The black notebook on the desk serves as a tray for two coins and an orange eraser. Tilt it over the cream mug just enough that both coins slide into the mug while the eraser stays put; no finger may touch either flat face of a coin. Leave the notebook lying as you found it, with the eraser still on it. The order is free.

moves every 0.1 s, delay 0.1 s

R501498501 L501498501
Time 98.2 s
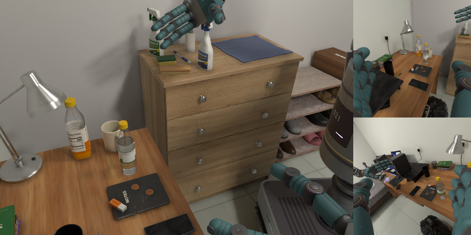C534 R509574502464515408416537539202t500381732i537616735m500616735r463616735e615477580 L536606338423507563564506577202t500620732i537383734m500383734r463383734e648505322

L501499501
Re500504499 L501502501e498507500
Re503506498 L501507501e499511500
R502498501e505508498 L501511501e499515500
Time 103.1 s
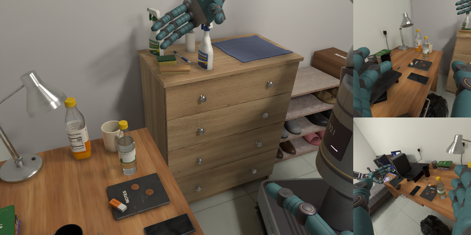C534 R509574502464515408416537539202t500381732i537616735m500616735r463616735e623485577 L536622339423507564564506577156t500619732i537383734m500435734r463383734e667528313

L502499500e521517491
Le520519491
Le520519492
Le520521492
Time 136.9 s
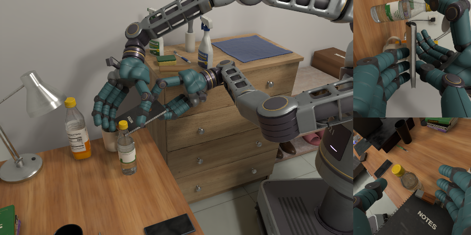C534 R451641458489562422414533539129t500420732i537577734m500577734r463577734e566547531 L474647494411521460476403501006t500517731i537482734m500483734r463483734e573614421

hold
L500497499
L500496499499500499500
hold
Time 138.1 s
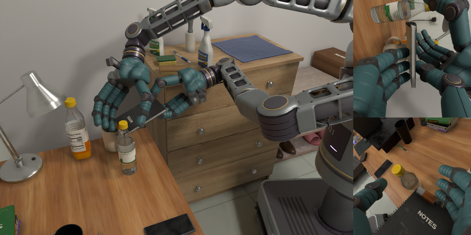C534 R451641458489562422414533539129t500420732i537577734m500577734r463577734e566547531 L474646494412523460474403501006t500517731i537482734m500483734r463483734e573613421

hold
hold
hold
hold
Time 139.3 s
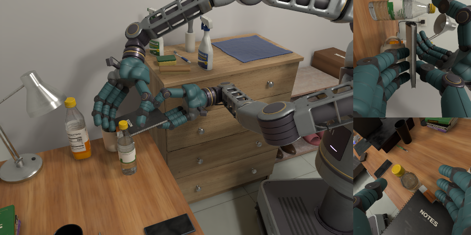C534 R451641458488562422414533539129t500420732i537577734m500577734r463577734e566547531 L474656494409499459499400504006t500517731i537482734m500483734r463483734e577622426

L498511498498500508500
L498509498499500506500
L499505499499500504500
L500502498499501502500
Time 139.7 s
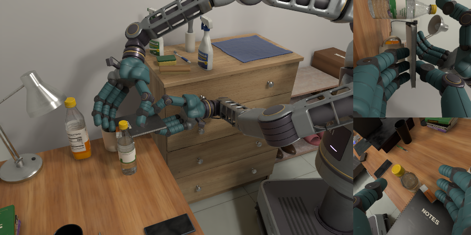C534 R451641458488562422414533539129t500420732i537577734m500577734r463577734e566547531 L473661494410486459513401507006t500517731i537482734m500483734r463483734e579627431

hold
hold
L501498499
hold
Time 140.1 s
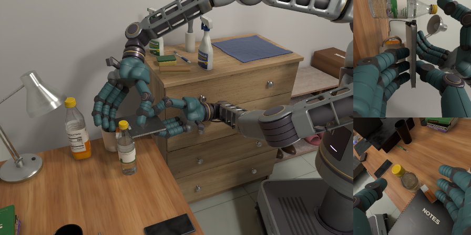C534 R451641458489562422414533539129t500420732i537577734m500577734r463577734e566547531 L473662493410484460515401507006t500517731i537482734m500483734r463483734e580628431

hold
hold
R499498497
R497497494
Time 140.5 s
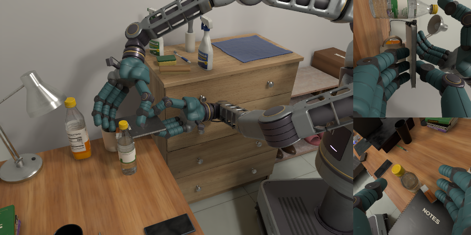C534 R451641458489562422414533539129t500420732i537577734m500577734r463577734e566547531 L473662493410484460514401507006t500517731i537482734m500483734r463483734e580628431

R498497488
R500497483
R503497478
R505498477
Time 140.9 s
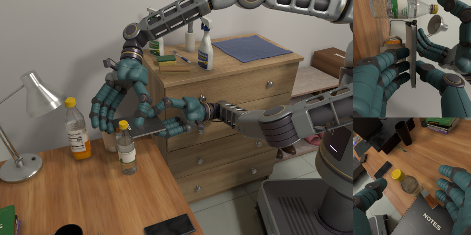C534 R450641454489562422414534539129t500420732i537577734m500577734r463577734e566549528 L473662493410484460514401507006t500517731i537482734m500483734r463483734e580628431

R507498482
R508498489
R509497496
R510497501e501496500
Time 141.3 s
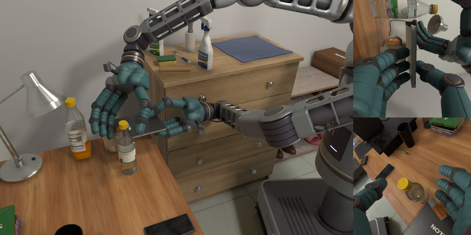C534 R452641446488562422414533539129t500420732i537577734m500577734r463577734e566546525 L473662494410484460514401507006t500517731i537482734m500483734r463483734e580628431

R511497504e501495500
R511497505
R511496505
R511497504
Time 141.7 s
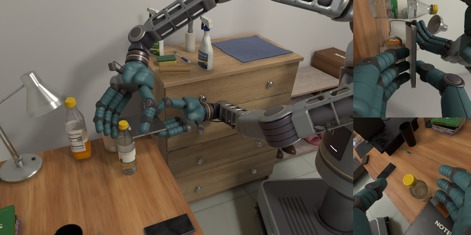C534 R456641448488561422414533539129t500420732i537577734m500577734r463577734e568540527 L473662493410484460514401507006t500517731i537482734m500483734r463483734e580628431

R509498504
R508499504
hold
R503498501
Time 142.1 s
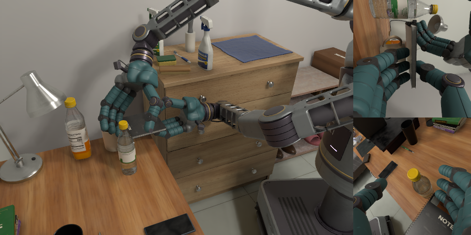C534 R459641450488561422414533539129t500420732i537577734m500577734r463577734e569535529 L473662493410484460514401507006t500517731i537482734m500483734r463483734e580628431

R503498499
hold
hold
hold
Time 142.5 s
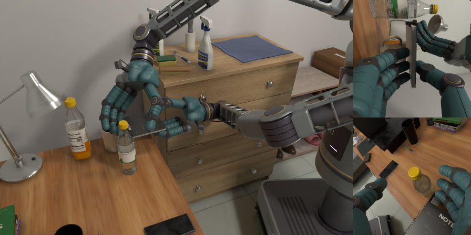C534 R460640450488561422414533539129t500420732i537577734m500577734r463577734e569535529 L473662493410484460514401507006t500517731i537482734m500483734r463483734e580628431

R500494501
R500490504
R503489511
R507492517
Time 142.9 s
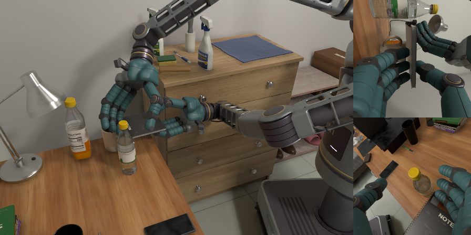C534 R460639451488561422414533539129t500420732i537577734m500577734r463577734e570534530 L473662493410484460514401507006t500517731i537482734m500483734r463483734e580628431

R511496523
R514499525 Lt500482492i500514494m500516493
R513503522
R510505514
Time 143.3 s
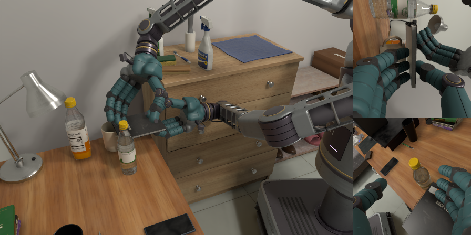C534 R463638460488561422414533539129t500420732i537577734m500577734r463577734e572529536 L473662493410484460514401507006t500517731i537483734m500483734r463483734e580628431

R506507505
R502507501
R498504498
R495500496 L501497499
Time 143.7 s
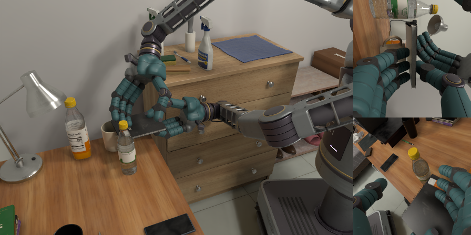C534 R466641464488561422414533539129t500420732i537577734m500577734r463577734e572530539 L473662493410484460514401507006t500517731i537483734m500483734r463483734e580628431

R493498496
R492498498
R492498500
R494499500
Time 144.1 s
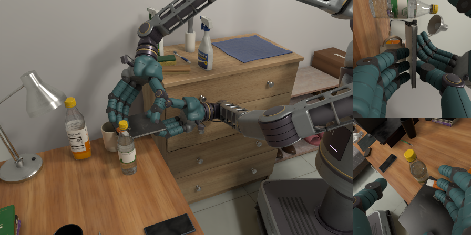C534 R462641463489562422414534539129t500420732i537577734m500577734r463577734e571534537 L473662493410484460514401507006t500517731i537483734m500483734r463483734e580628431

R496499499
R498498499
hold
hold
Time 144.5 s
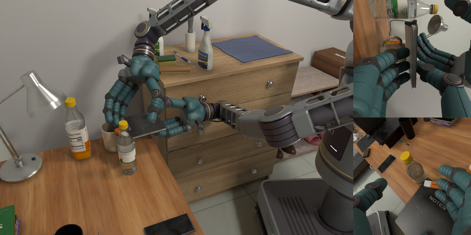C534 R460642463489562422414534539129t500420732i537577734m500577734r463577734e570536536 L473662493410484460514401507006t500517731i537483734m500483734r463483734e580628431

hold
R502494501
R503489502
R503483502 L501496500
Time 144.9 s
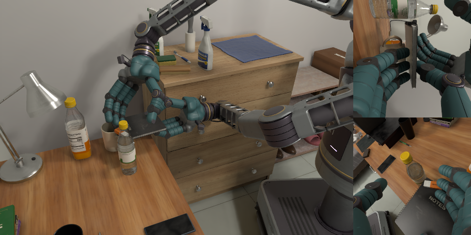C534 R460641464489561422414534539129t500420732i537577734m500577734r463577734e570536537 L473662493410484460514401507006t500517731i537483734m500483734r463483734e580628431

R503478500 L502494499
R501471500501500500500 L503493499
R497463502501500501500 L506494498
R490457505502500502500 L512495498499501501500
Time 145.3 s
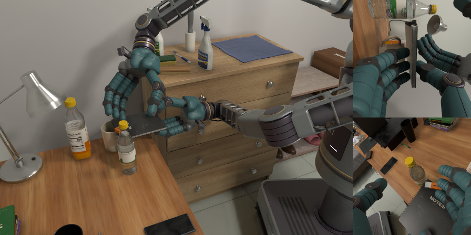C534 R460633465488562422414533540129t500420732i537577734m500577734r463577734e572530537 L473661493410484460514401507006t500517731i537483734m500483734r463483734e579627431

R482456507503501503500 L517497497499503501500
R475460508504502504500 L522499496500503501500
R471465508504502505500 L526499494500503501500
R472471508504503506500 L532500494500504501500
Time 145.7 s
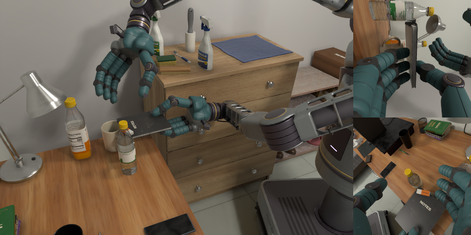C534 R453615468484564425414528542129t500420732i537577734m500577734r463577734e574525535 L480661493408485463514401507006t500517731i537483734m500483734r463483734e579627425

R476476506503503505500 L535501492500504501500
R483482504502502504500 L536502488500503502500
R490489503501501503500 L535504484499501502500
R496495500 L530508477e510515479
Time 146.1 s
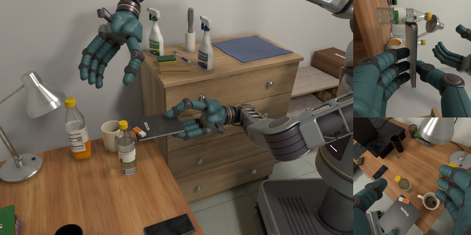C534 R442605472479567429414521546129t500420732i537577734m500577734r463577734e572529532 L494662490405486471513401505006t500517731i537483734m500483734r463483734e580628414

L524511471e516523475
R501498499500501501500 L517514465e517521472
L512516461
L506517457500498502500
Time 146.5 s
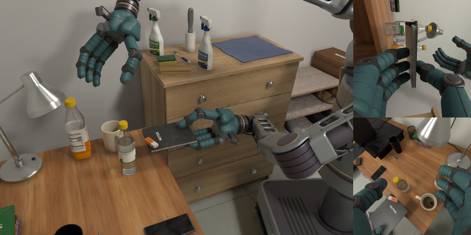C534 R440605472477567429414519546129t500420732i537577734m500577734r463577734e572530532 L505667479405486471513401505006t500517731i537483734m500483734r463483734e585634402

L502518456500497502500
L500517457
R502498500 L500516459499497501500
L499513463499496500500
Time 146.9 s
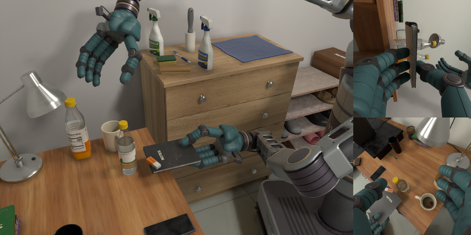C534 R440605472477567430414519547129t500420732i537577734m500577734r463577734e572529532 L507674463406484470515401505006t500517731i537483734m500483734r463483734e590636389

L499511469
L499509475500497500500
L499508479500497500500
L500506484
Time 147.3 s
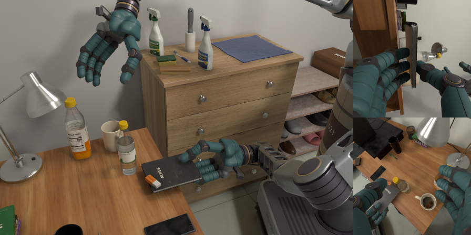C534 R440604472477567430414519547129t500420732i537577734m500577734r463577734e572529532 L506681447407484466515401506006t500517731i537483734m500483734r463483734e594637381

L500504487500498500500
L500501491e500499498
L500500495
L500501498
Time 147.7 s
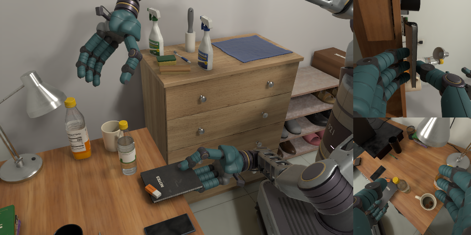C534 R440605472477567430414519547129t500420732i537577734m500577734r463577734e572529532 L506684441408484464515401506006t500517731i537483734m500483734r463483734e595638379

L501503499
L501503500
L501502500
hold
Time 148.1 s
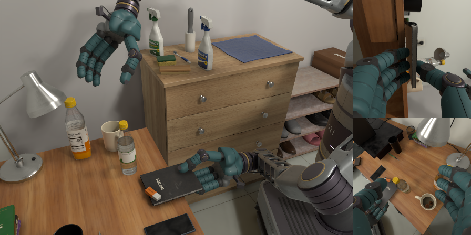C534 R440605472477567430414519547129t500420732i537577734m500577734r463577734e572529532 L506686440408484464515401506006t500517731i537483734m500483734r463483734e596639379

L501499500
hold
hold
hold
